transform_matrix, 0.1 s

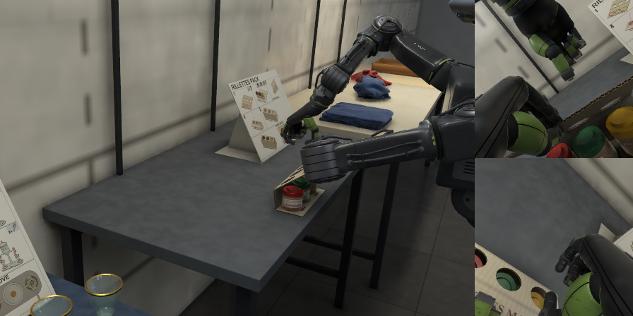R 468 -109 971, -14 1 -99, 98 -10 -15, 16, tips 17 25 106, 17 69 108, 6 43 74, -10 40 66, -21 40 59. L 405 -49 949, 59 -8 -80, -79 10 -60, 0, tips 15 -40 124, 19 -53 125, 3 -53 125, -13 -53 121, -28 -59 109. Base. Camera 185 1273 1427, 31 -89 -34, -94 -35 5
right matrix: 0.096 0.985 -0.145 0.468 0.995 -0.096 0.011 -0.109 -0.003 -0.145 -0.989 0.971; gripper: 0.016; thumb: 0.017 0.025 0.106; index: 0.017 0.069 0.108; middle: 0.006 0.043 0.074; ring: -0.010 0.040 0.066; little: -0.021 0.040 0.059
left matrix: -0.128 -0.794 0.594 0.405 -0.992 0.097 -0.085 -0.049 0.010 -0.600 -0.800 0.949; gripper: 0.000; thumb: 0.015 -0.040 0.124; index: 0.019 -0.053 0.125; middle: 0.003 -0.053 0.125; ring: -0.013 -0.053 0.121; little: -0.028 -0.059 0.109
base: 0.000 0.000 0.000

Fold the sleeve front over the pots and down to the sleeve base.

right matrix: 0.122 0.982 -0.146 0.469 0.993 -0.121 0.015 -0.101 -0.003 -0.146 -0.989 0.958; little: -0.021 0.040 0.060
left matrix: -0.121 -0.800 0.588 0.407 -0.993 0.097 -0.073 -0.048 0.001 -0.592 -0.806 0.945; thumb: 0.019 -0.068 0.109; index: 0.020 -0.037 0.118; middle: 0.004 -0.046 0.121; ring: -0.013 -0.052 0.121
